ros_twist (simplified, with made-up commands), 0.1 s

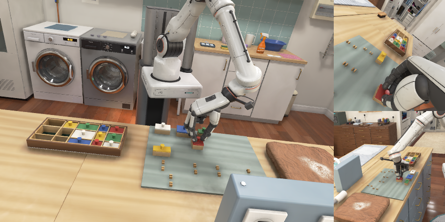R 553 31 56, 1 -1 -100, -24 -97 1, 11, tips 21 50 177, 34 83 179, 9 82 178, -14 57 94, -30 55 85. Base. Camera 1259 -342 579, -84 26 -48, 23 96 12

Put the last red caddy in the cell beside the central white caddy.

twist: {linear: {x: 0.000, y: 0.000, z: 0.000}, angular: {x: 0.00, y: 0.00, z: 0.00}}
gripper: {position: 0.006}
thumb: {thumb_x: 0.000, thumb_y: -0.034, thumb_z: 0.003}
index: {index_x: 0.003, index_y: -0.046, index_z: -0.004}
middle: {middle_x: 0.000, middle_y: -0.037, middle_z: 0.001}
ring: {ring_x: 0.000, ring_y: 0.000, ring_z: 0.000}
little: {little_x: 0.000, little_y: 0.000, little_z: 0.000}
cmd_vel: {linear: {x: 0.000, y: 0.000}, angular: {z: 0.00}}
